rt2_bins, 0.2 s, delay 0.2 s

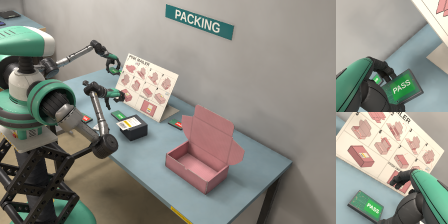R 460 -87 963, 29 1 -96, 96 -4 29, 76, tips 15 2 125, 23 93 126, 6 93 125, -10 40 67, -21 39 60. L 720 264 967, 3 -1 -100, -99 13 -3, 51, tips 15 -10 124, 24 -75 125, 7 -75 125, -10 -42 56, -22 -41 51. Base. Camera -485 -1328 1911, 63 56 -54, 69 -72 6

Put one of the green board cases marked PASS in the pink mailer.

0 128 128 128 127 128 127 53 128 128 128 128 128 128 128 128 128 128 128 128 128 128 128 128 128 128 128 128 128 160 128 128 128 128 128 128 128 128 128 128 128 128 128 128 128 128 128 128
